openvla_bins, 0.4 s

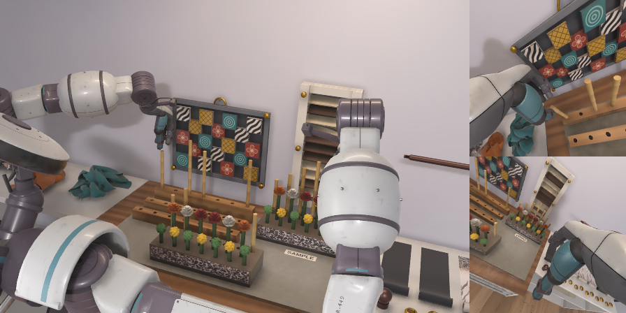R 248 91 1112, -5 93 38, 36 -34 87, 119, tips 21 -14 152, 30 130 154, 6 130 155. L -258 -52 1722, -5 92 38, -20 36 -91, 26, tips 21 -35 153, 34 -81 154, 9 -82 154. Base. Camera 860, 5 -93 -38

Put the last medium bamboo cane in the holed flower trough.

128 128 128 128 128 128 255 128 128 128 128 128 128 128 128 128 126 156 140 128 128 128 56 128 128 128 128 128 128 128 128 128 128 128 128
